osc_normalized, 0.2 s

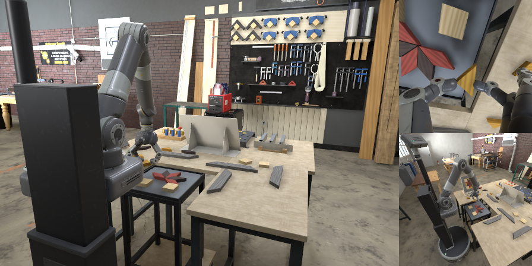R 496 126 69, 0 4 -100, -22 97 4, 32, tips 0 -29 158, 30 114 165, 0 26 160, -30 115 165. Base. Camera -596 -610 543, 90 36 -24, 38 -93 1

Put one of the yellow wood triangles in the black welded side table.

[-0.158, -0.187, -0.034, -0.003, -0.008, -0.226, 0.63, 0.000, 0.000, 0.000, 0.000, 0.000, 0.000, 0.000, 0.000, 0.000, 0.000, 0.000, 0.000, 0.000, 0.000, 0.000]
